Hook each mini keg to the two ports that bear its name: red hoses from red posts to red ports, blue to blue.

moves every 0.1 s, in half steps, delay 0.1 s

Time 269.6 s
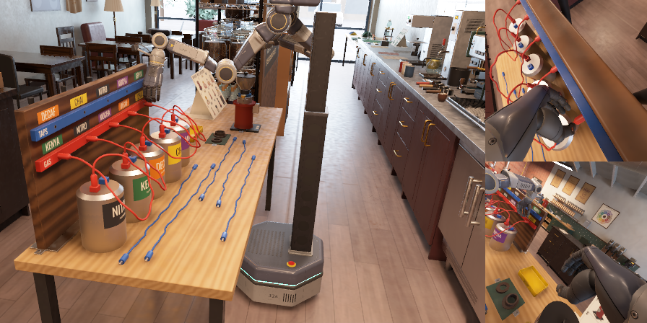C522 R504583823459588476416453472027t515526624i521567625m504568626r487568622l473570610e611569809 L404604691492590543515458590027t515474624i521433625m504432625r488432621l473430610e486575698

L495520509503496510500
L493528513503496514500
L493530513503496514500
L497530514501496510500
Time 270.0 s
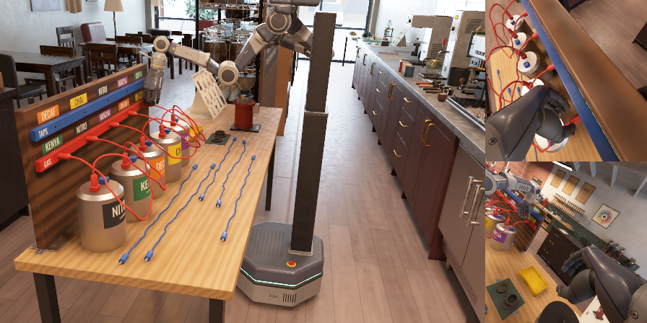C522 R504583823459588476416453472027t515526624i521567625m504568626r487568622l473570610e611569809 L402607693487589544515458590029t515475624i521431625m504431625r487430621l473429610e488578699

L501530514
L503522510
hold
hold
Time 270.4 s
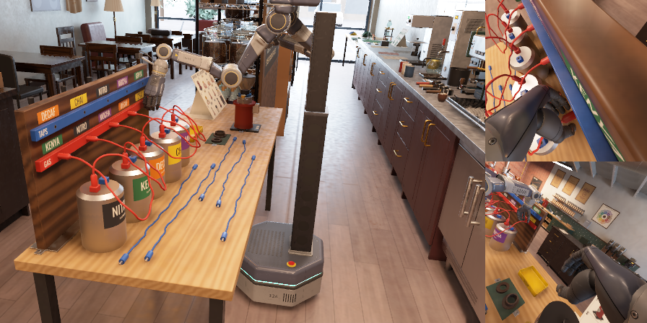C522 R504583823459588476416453472027t515526624i521567625m504568626r487568622l473570610e611569809 L401614696481588544516459590029t515475624i521431625m504431625r487430621l473429610e492580700

L502500498t500495500i500505500m500505500r500505500l500505500
hold
Li500505500m500505500r500505500l500505500
Lt500496500i500505500m500505500r500505500l500506500
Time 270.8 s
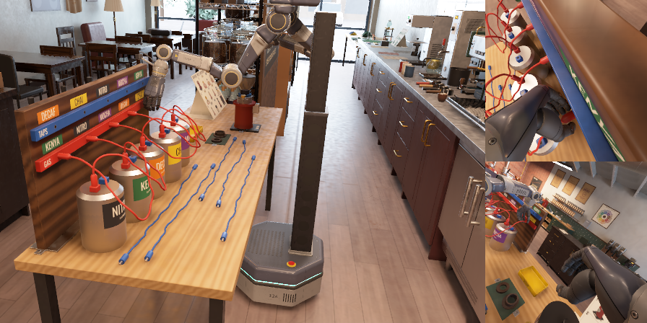C522 R504583823459588476416453472027t515526624i521567625m504568626r487568622l473570610e611569809 L401615696481588544516459590022t515472624i521435625m504435626r487434621l472432610e492580700

Li500505500m500505500r500505500l500506500
Lt500501500i500506500m500506500r500505500l500506500
Li500504500m500506500r500505500l500506500
Lt500493498i500504499m500502499r500506500
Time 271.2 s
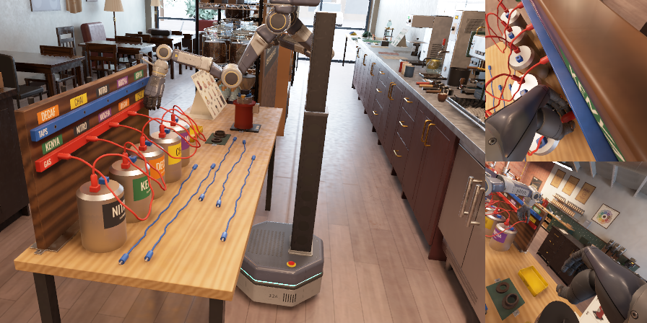C522 R504583823459588476416453472027t515526624i521567625m504568626r487568622l473570610e611569809 L401615696481588544516459590015t515470625i521440626m504440626r487440621l472439610e492580700

Lt501480494i500508497m500502498
Lt503470489i499513495m500504497
Lt503470488i499515494m500507496
Li499516493m501509496r500502500l500502500
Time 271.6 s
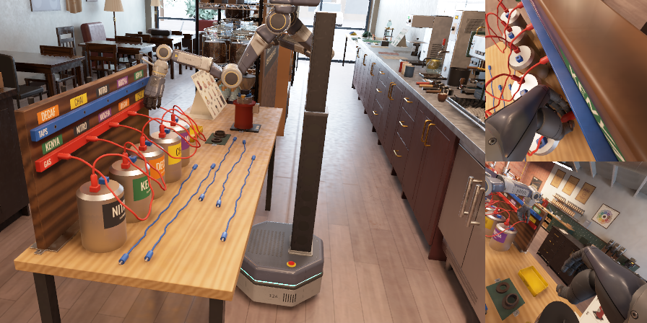C522 R504583823459588476416453472027t515526624i521567625m504568626r487568622l473570610e611569809 L401615696481588544516459590012t515468624i521441626m504441626r487445622l472443610e492580700

L502496498500500498500t503471488i500517493
L498492496499504488500m501510496
L494490497498506480500r500502500
L496490498499504486500
